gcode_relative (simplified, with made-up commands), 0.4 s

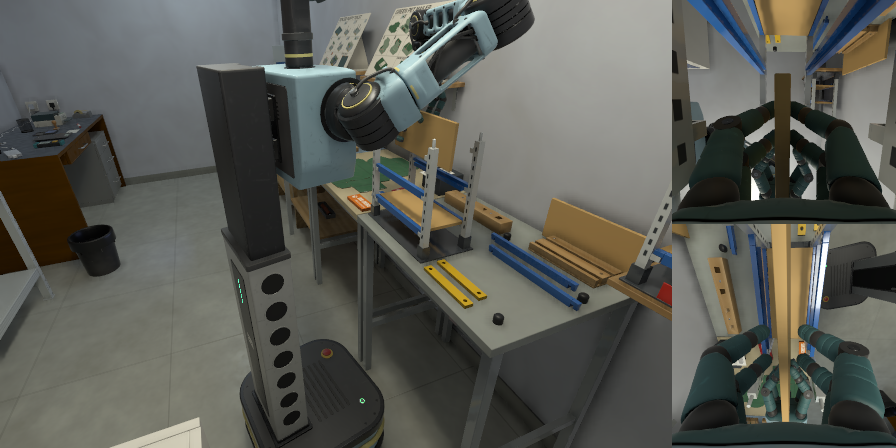R 412 -24 1147, 6 -1 -100, -98 18 -6, 28, tips 19 -22 131, 19 22 131, -19 22 131, -19 -22 131. L 427 66 1078, -17 -92 -35, 98 -18 -1, 2, tips 18 9 130, 19 -10 131, -19 -9 130, -19 9 130. Base. Camera -312 -763 1350, 44 76 -47, 86 -52 -3

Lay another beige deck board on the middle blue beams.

T1 G91 G1 X-2.2 Y-10.8 Z29.5 A0.0 B0.0 C0.0 S28.1
T2 G91 G1 X0.0 Y0.0 Z0.0 A0.0 B0.0 C0.0 S0.0
